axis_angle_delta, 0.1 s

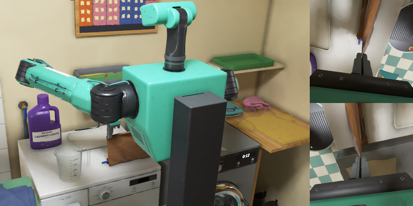R 447 -150 180, 17 1 -99, 99 -1 17, 2. L 454 77 178, 18 0 -98, -98 2 -18, 2. Base. Camera -1005 691 991, 80 -47 -38, -49 -87 5

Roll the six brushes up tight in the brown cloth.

right position: 2.3 0.0 0.0; rotation: -0.24 0.97 0.00 1.2; gripper: 0.5
left position: 2.4 0.1 0.0; rotation: -0.26 0.97 0.03 1.1; gripper: 0.5
